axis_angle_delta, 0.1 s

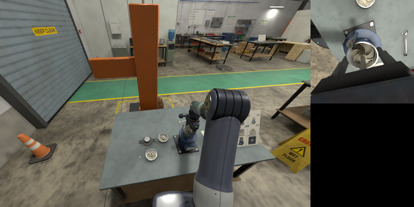R 538 -59 944, 0 0 -100, 98 22 0, 88. Base. Camera 28 160 1580, 79 6 -61, 8 -100 0

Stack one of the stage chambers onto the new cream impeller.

position: 0.1 0.0 -0.1; gripper: 7.8
base: 0.0 0.0 0.0
